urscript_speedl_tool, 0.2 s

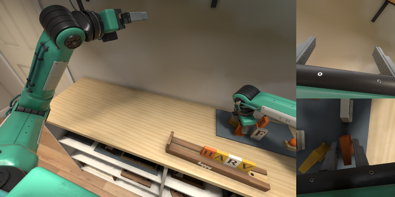R 458 539 393, 34 94 -6, -14 -1 -99, 27. L -58 98 495, 66 7 75, 73 -32 -61, 110. Base. Camera 592, 0 66 75, 100 0 0

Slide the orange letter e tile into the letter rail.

speedl(in_tool([0.000, 0.000, 0.000, 0.00, 0.00, 0.00]), a=5) # right
rq_move(255) # right
speedl(in_tool([0.000, 0.000, 0.000, 0.00, 0.00, 0.00]), a=5) # left
rq_move(0) # left
set_base([0.000, 0.000, 0.00])
